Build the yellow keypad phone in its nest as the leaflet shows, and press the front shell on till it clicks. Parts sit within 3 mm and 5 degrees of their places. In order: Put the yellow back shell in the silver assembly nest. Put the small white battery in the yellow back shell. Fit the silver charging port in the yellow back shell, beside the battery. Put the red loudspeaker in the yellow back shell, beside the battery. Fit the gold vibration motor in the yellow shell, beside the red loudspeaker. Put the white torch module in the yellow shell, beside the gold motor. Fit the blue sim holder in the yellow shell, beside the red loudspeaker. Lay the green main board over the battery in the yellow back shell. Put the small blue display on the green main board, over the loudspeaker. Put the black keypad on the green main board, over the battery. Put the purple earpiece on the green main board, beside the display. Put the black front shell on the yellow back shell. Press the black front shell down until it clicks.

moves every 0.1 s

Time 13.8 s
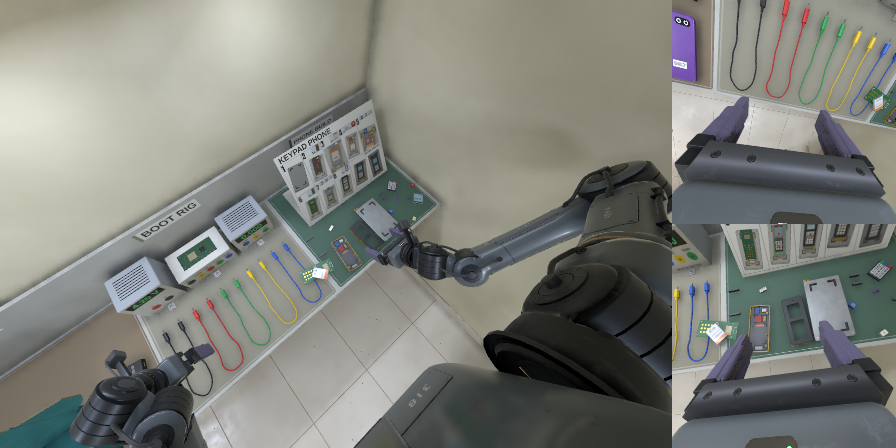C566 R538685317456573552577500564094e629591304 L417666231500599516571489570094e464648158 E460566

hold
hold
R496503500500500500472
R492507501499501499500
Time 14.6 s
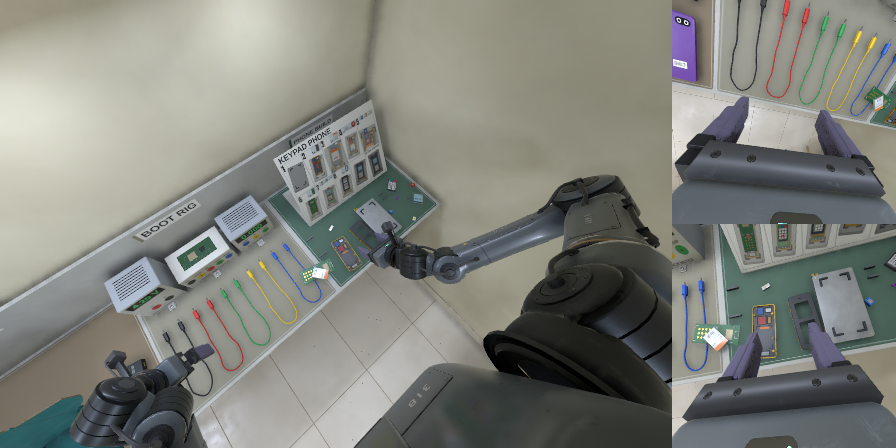C566 R528694318461577551580500561066e622603303 L417666231500599516571489570094e464648158 E460566

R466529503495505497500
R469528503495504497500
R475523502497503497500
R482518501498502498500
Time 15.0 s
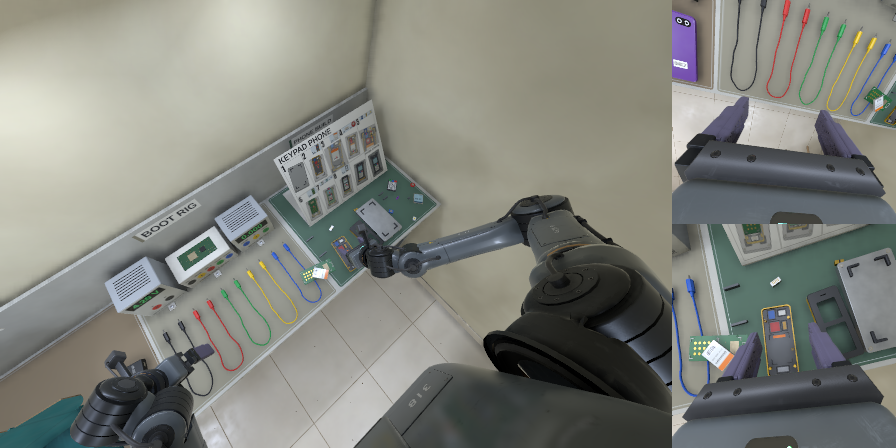C566 R514706319468581549583500555066e610617302 L417666231500599516571489570094e464648158 E460566

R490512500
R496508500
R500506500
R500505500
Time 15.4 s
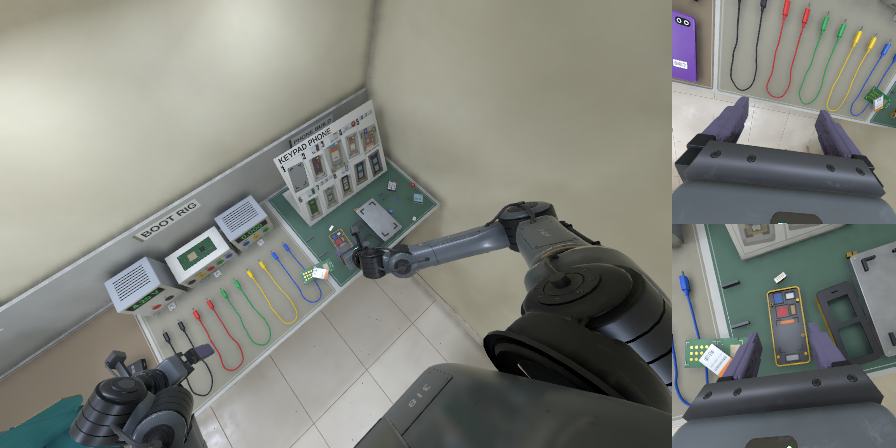C566 R511710319469582548584500555066e607621301 L417666231500599516571489570094e464648158 E460566

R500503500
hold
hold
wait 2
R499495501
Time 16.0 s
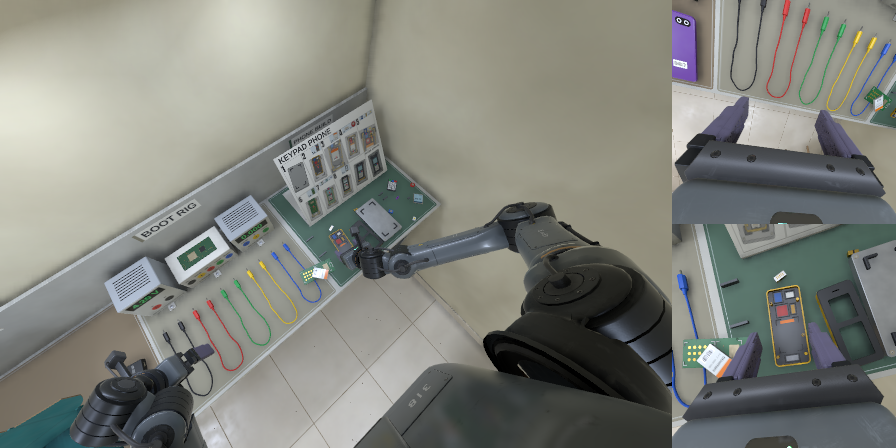C566 R511711319469582548584500555066e607621301 L417666231500599516571489570094e464648158 E460566

R498491504
R495492514500501501500
R492496520501501501500
R493502516
